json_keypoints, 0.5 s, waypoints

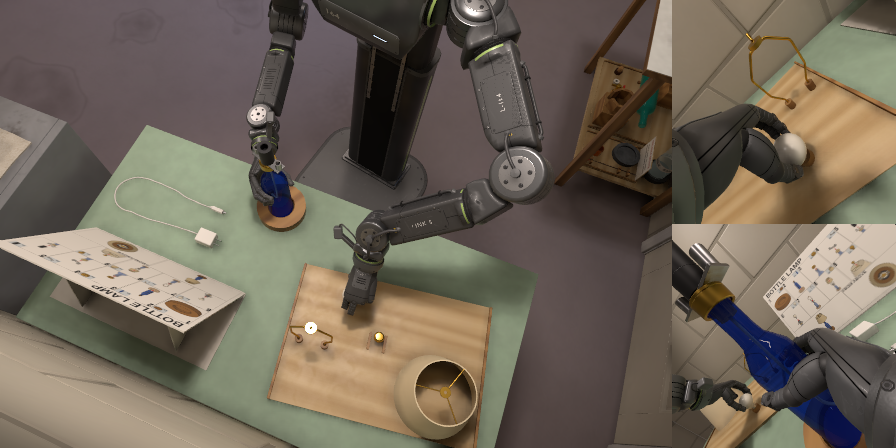R 435 -1 133, 24 97 -3, 97 -24 1, 47, tips 14 7 105, 18 66 106, 4 66 106, -10 68 103, -23 76 91. L 530 269 62, 0 0 -100, -96 -30 0, 38, tips 12 -12 105, 20 -63 105, 5 -62 105, -8 -34 49, -18 -34 44. Base. Camera 789 371 1126, -33 -20 -92, -56 83 2
{"right": {"points": [406.1, -117.0, 136.8, 402.0, 7.4, 132.5, 467.0, -8.4, 132.9], "thumb": [13.6, 6.8, 105.2], "index": [18.0, 66.4, 105.5], "middle": [3.5, 66.3, 105.6], "ring": [-10.4, 67.9, 102.8], "little": [-23.2, 75.9, 91.4]}, "left": {"points": [529.6, 269.7, 181.8, 502.2, 260.9, 61.8, 557.3, 278.0, 61.8], "thumb": [12.3, -12.1, 104.7], "index": [19.6, -62.7, 105.4], "middle": [4.9, -62.0, 105.5], "ring": [-8.1, -33.6, 49.0], "little": [-17.9, -33.7, 44.0]}, "base": [0.0, 0.0, 0.000]}

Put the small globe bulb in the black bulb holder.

{"right": {"points": [406.2, -117.4, 136.1, 409.4, 5.3, 132.3, 459.7, -7.0, 132.5], "thumb": [12.7, 37.0, 101.8], "index": [17.7, 50.4, 103.5], "middle": [4.0, 55.7, 103.2], "ring": [-10.1, 61.0, 101.9], "little": [-23.4, 75.8, 91.1]}, "left": {"points": [505.6, 262.6, 273.3, 484.8, 257.4, 153.3, 526.0, 268.8, 153.3], "thumb": [13.3, -28.0, 102.1], "index": [18.9, -55.2, 104.1], "middle": [4.7, -55.4, 103.9], "ring": [-8.1, -34.6, 48.1], "little": [-17.9, -34.6, 43.1]}}
